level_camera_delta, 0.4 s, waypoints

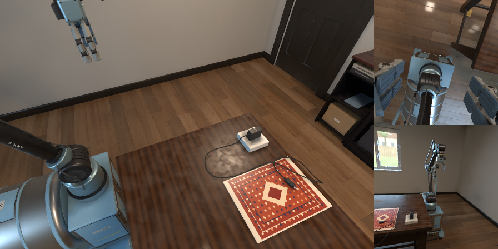R -315 289 613, 3 100 2, 38 1 -92, 104. Camera 599, -2 72 69, 100 3 0

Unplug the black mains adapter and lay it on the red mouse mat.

R601535456508500481485
